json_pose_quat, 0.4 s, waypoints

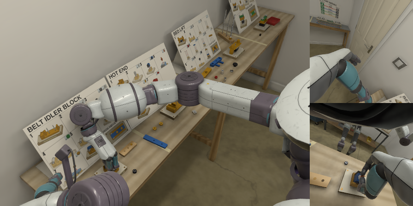R 757 -28 64, 0 -2 -100, -91 42 -1, 0, tips 24 43 132, 27 70 135, 9 53 89. L 698 345 424, 66 -44 -61, -42 -89 19, 119, tips 21 14 152, 30 -130 154, 6 -130 154. Base. Camera 294 543 1017, 31 -69 -65, -91 -41 0
{"right": {"position": [0.757, -0.028, 0.064], "rotation": [0.004, 0.536, -0.844, 0.008], "gripper": 0.000, "thumb": [0.024, 0.043, 0.132], "index": [0.027, 0.070, 0.135], "middle": [0.009, 0.053, 0.089]}, "left": {"position": [0.698, 0.345, 0.424], "rotation": [0.179, 0.885, -0.154, 0.402], "gripper": 0.119, "thumb": [0.021, 0.014, 0.152], "index": [0.030, -0.130, 0.154], "middle": [0.006, -0.130, 0.154]}, "base": [0.000, 0.000, 0.000]}

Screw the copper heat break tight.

{"right": {"position": [0.759, -0.031, 0.064], "rotation": [0.000, 0.130, -0.992, 0.002], "gripper": 0.001, "thumb": [0.025, 0.051, 0.129], "index": [0.028, 0.063, 0.132], "middle": [0.009, 0.054, 0.083]}, "left": {"position": [0.697, 0.343, 0.424], "rotation": [0.178, 0.885, -0.154, 0.402]}}
